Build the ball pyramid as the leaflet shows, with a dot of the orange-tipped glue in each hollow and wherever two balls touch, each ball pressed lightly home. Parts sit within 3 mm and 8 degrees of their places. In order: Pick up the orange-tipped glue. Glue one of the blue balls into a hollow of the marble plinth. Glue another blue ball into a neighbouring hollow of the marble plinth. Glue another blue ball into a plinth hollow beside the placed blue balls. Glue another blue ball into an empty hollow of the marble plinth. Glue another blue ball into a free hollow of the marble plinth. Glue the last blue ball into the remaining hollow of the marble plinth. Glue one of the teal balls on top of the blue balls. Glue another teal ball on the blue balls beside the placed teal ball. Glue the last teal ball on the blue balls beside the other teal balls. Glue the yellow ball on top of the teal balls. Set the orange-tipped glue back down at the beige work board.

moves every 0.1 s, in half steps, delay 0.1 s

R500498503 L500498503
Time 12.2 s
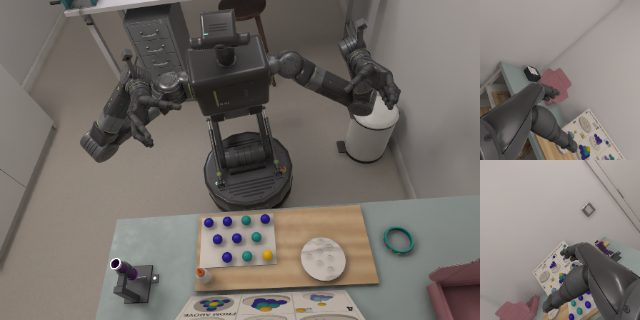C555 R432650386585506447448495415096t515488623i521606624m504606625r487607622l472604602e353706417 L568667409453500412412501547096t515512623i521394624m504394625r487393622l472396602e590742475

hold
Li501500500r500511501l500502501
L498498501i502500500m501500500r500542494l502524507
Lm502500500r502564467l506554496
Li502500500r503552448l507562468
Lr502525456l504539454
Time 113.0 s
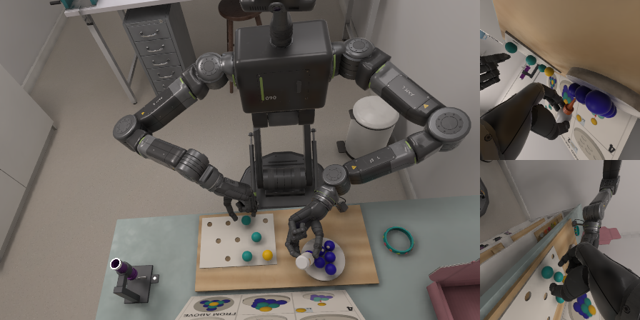C555 R475721351510584446598500518024t515520624i515574626m507543574r490540566l479539559e388694416 L517712317493490401591459497027t515476624i523434626m507434625r490458559l479459554e612680385

L507476487
L515490483
L520504489
L517516499
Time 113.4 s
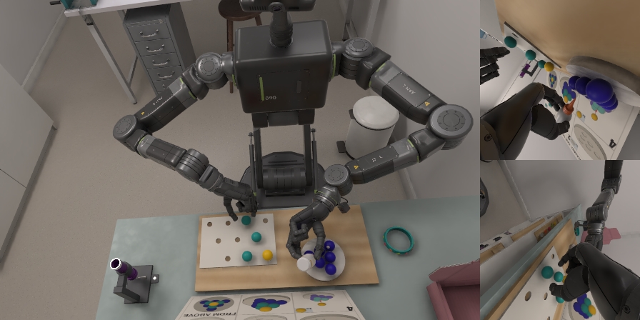C555 R475721351510584446598500518024t515520624i515574626m507543574r490540566l479539559e388694416 L518709314493490401591459497027t515476624i523434626m507434625r490458559l479459554e613678385

L511516507
L507510505
L502502503500500500500
hold
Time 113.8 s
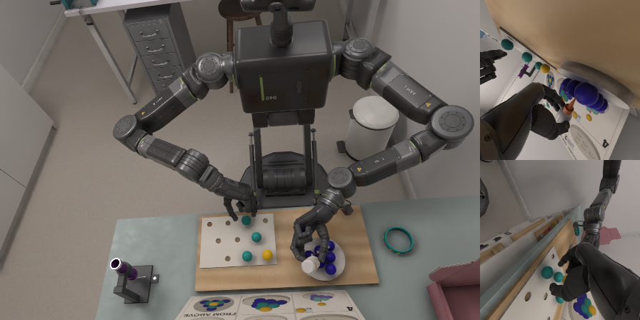C555 R475721351510584446598500518024t515520624i515574626m507543574r490540566l479539559e388694416 L520712314493490401591459497027t515476624i523434626m507434625r490458559l479459554e614680386

hold
hold
L499486498
L501474494
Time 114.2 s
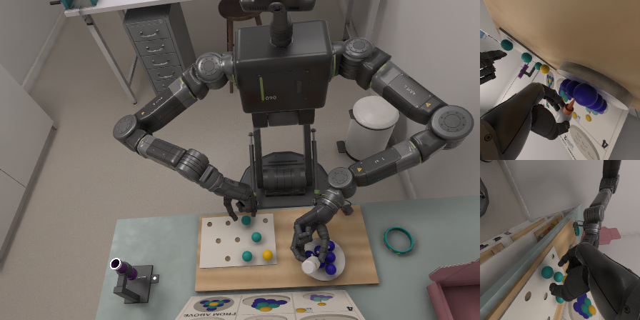C555 R475721351510584446598500518024t515520624i515574626m507543574r490540566l479539559e388694416 L520713314493490401591459497027t515476624i523434626m507434625r490458559l479459554e614680386

L507476487
L516490485
L518506491
L516514500
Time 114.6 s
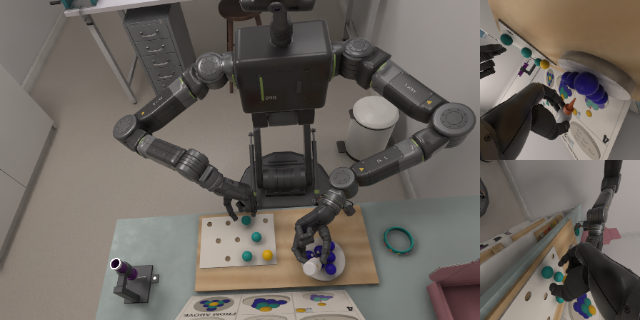C555 R475721351510584446598500518024t515520624i515574626m507543574r490540566l479539559e388694416 L521709312493490401591459497027t515476624i523434626m507434625r490458559l479459554e615678386

L509516505
L505510506
hold
hold
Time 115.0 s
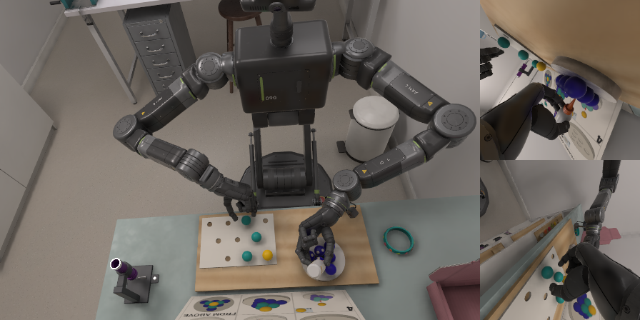C555 R475721351510584446598500518024t515520624i515574626m507543574r490540566l479539559e388694416 L523712312492490401591459497027t515476624i523434626m507434625r490458559l479459554e616680387

hold
L502486499
L501476494
L507476487
L515490483
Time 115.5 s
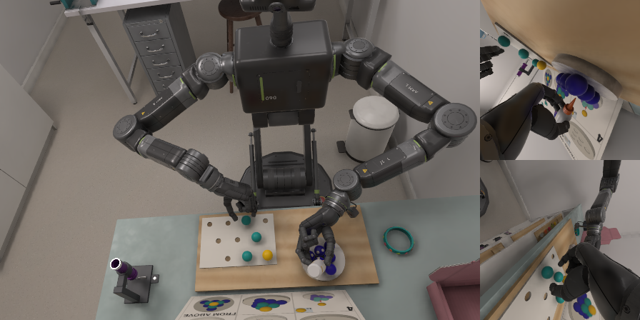C555 R475721351510584446598500518024t515520624i515574626m507543574r490540566l479539559e388694416 L523711311493490401591459497027t515476624i523434626m507434625r490458559l479459554e616679387

L520506489
L516516500501502502500
L511516507
L505508506
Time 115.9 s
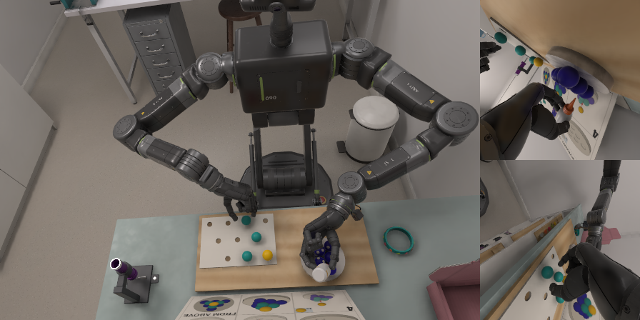C555 R475721351510584446598500518024t515520624i515574626m507543574r490540566l479539559e388694416 L526711309492491401591459497027t515476624i523434626m507434625r490458559l479459554e618680388

L504502505
hold
L501498502
hold
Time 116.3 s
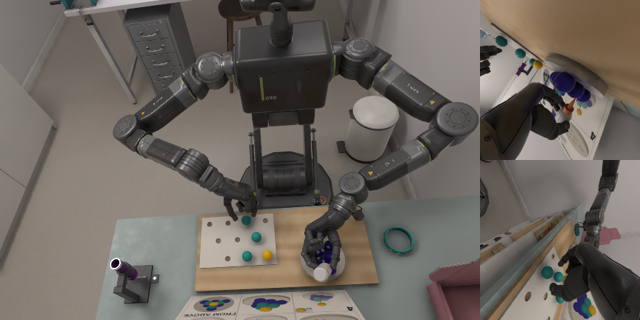C555 R475721351510584446598500518024t515520624i515574626m507543574r490540566l479539559e388694416 L526713310492491401591459496027t515476624i523434626m507434625r490458559l479459554e618681389

hold
L498486501
L496474501499498498500e494476492
L496476508e499476496
L498490520e503488500
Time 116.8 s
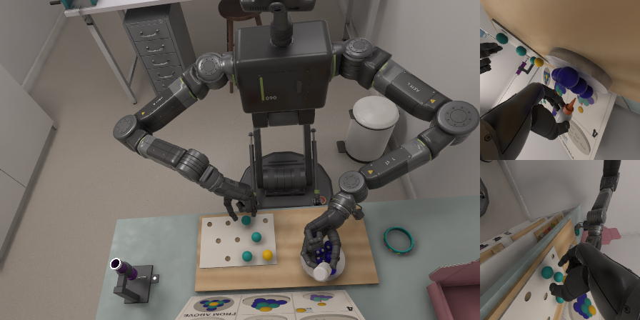C555 R475721351510584446598500518024t515520624i515574626m507543574r490540566l479539559e388694416 L526710310493490401591459497027t515476624i523434626m507434625r490458559l479459554e618679389

L503506523e508506507
L508514519e509514508
L508516514e506516508
L505512509e504510505
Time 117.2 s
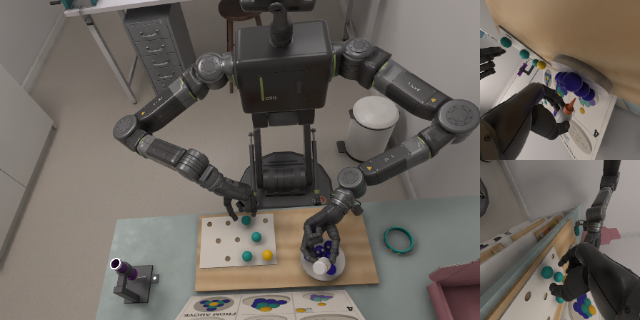C555 R475721351510584446598500518024t515520624i515574626m507543574r490540566l479539559e388694416 L526711313493491401591458497027t515476624i523434626m507434625r490458559l479459554e619679389

Le501504502
hold
hold
hold
L498484501
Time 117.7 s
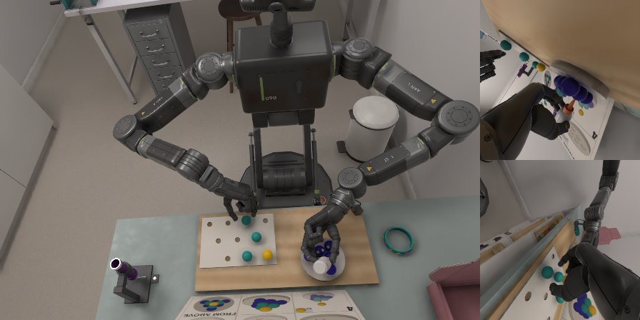C555 R475721351510584446598500518024t515520624i515574626m507543574r490540566l479539559e388694416 L527713314493491401591458497027t515476624i523434626m507434625r490458559l479459554e619680390

L497474500498500501500
L496476508
L499490518
L503504523
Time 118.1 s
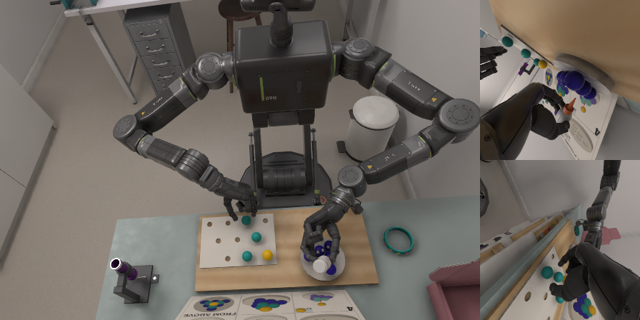C555 R475721351510584446598500518024t515520624i515574626m507543574r490540566l479539559e388694416 L526710314493490401591459497027t515476624i523434626m507434625r490458559l479459554e619678390

L508514519
L507516512
L506510508
hold
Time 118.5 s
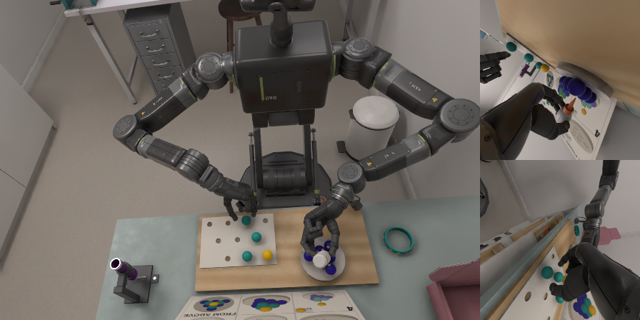C555 R475721351510584446598500518024t515520624i515574626m507543574r490540566l479539559e388694416 L527712317493490401591459497027t515476624i523434626m507434625r490458559l479459554e621680391

hold
hold
R501514502500498500500 L503476500
R501528502 L511456501
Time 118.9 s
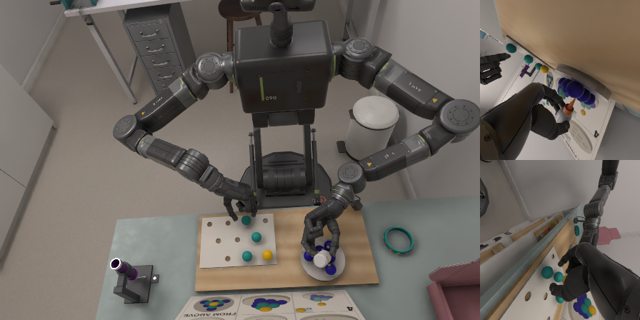C555 R475721351510584446598500518024t515520624i515574626m507543574r490540566l479539559e388694416 L527712318493490401591459497027t515476624i523434626m507434625r490458559l479459554e621681391

R500534503 L542446505500498500500e534454527
R500526503 L577452507500496500500e553458550
R501518502 L611458508500494500500
R501510502t500503500i500497500 L627464509500492500500
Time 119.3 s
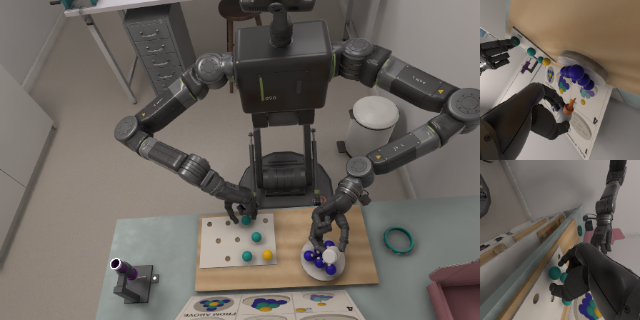C555 R475727351510584447598500519024t515520624i515574626m507543574r490540566l479539559e388696417 L534704318494490401591459498027t515476624i523434626m507434625r490458559l479459554e627674396

Rt500505500i500494500 L626470510500492500500
L610474507500492500500
Rt500504500i500494500 L585478507
Rt500504500i500494500 L562484504500496500500
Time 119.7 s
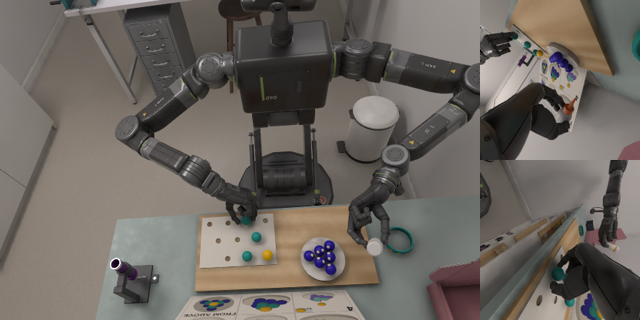C555 R476729351510584446598500518018t515524624i515570626m507543574r490540566l479539559e388697417 L558698319499490400591459503027t515476624i523434626m507434625r490458559l479459554e640671414

Rt500504500i500499500 L535490503
Rt501500500i500497499
Rt501504499i501493498m500500499
Rt501508498i502488497m500500497r500501498l500500498
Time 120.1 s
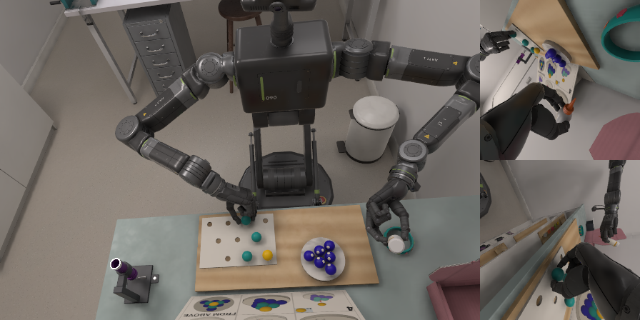C555 R476729351510584446598500518015t515526625i515568626m507543574r490540566l479539559e388697417 L567696320500490400591459504027t515476624i523434626m507434625r490458559l479459554e643670420

Rt501512497i502487497r500500497l501500497
Rt500511497m500500497
Rt500511497m500500497r500500497l501501497
Rm500500497r500500497
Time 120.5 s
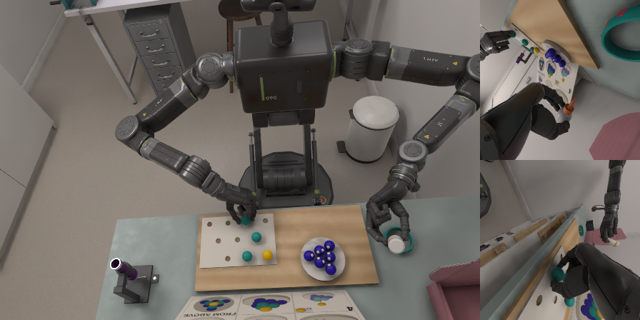C555 R476729351510584446598500518014t515526624i516566625m507543571r490540563l479539557e388697417 L567696320500490400591459504027t515476624i523434626m507434625r490458559l479459554e643670420

Rm500500497l500500498
R498500501m500500497r500500497l500500498
L498496501
Rt501511498m500500497r500501497l500501498
